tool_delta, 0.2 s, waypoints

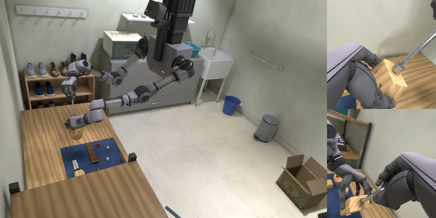R -443 821 1248, 25 85 -46, -27 -39 -88, 15, tips 15 31 125, 22 62 125, 5 62 125, -11 40 66, -27 38 59. L -404 954 1173, -29 73 62, 90 -2 44, 73, tips 14 -5 124, 25 -92 128, 5 -93 126, -15 -91 121, -31 -61 109. Base. Camera 1200, 10 54 84, 98 -18 0

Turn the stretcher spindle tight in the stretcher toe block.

R499499499499501450501t500500500i500500500m500501500r500501499l500500500 L501500499500499499485t503464494i499513502m500513500r500503500l499499500 B500500500
